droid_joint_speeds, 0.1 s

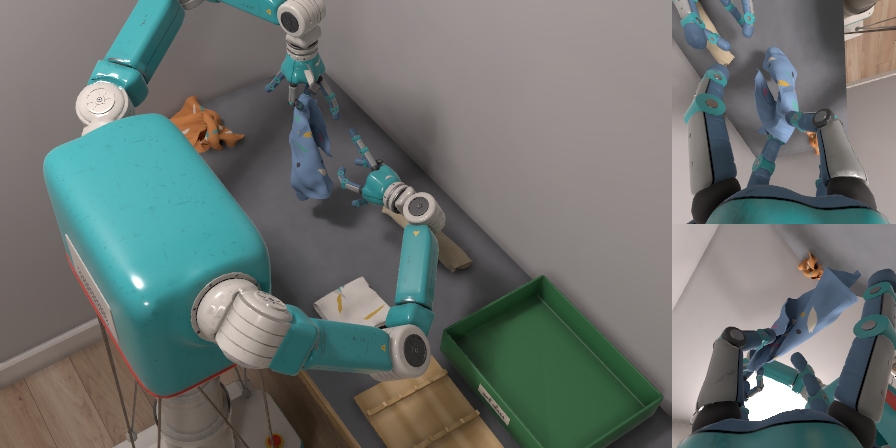R joints 47 21 -37 85 -67 55 29, 459 61 230, -13 98 -15, -99 -12 5, 28, tips 0 -21 122, 94 0 110, 0 20 121, -93 0 112. L joints 105 59 -74 106 -67 94 -82, 411 167 350, 0 -1 -100, -89 -45 0, 0, tips 0 11 121, 75 0 121, 0 1 123, -83 0 119. Torso joints 433. Base. Camera -270 -937 1484, 37 53 -76, 83 -55 2

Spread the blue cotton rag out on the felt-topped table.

[0.23, 0.07, -0.29, 0.19, -0.31, -0.26, 0.81, 0.80, 0.000, 0.000, 0.000, 0.000, 0.000, 0.000, 0.000, 0.014, 0.008, 0.000, 0.000, 0.000, 0.00, 0.00, 0.00, 0.00, 0.00, 0.00, 0.00, 1.00, 0.000, 0.000, 0.000, 0.000, 0.000, 0.000, 0.000, 0.000, 0.000, 0.000, 0.000, 0.000, 0.000, 0.000, 0.000, 0.00]
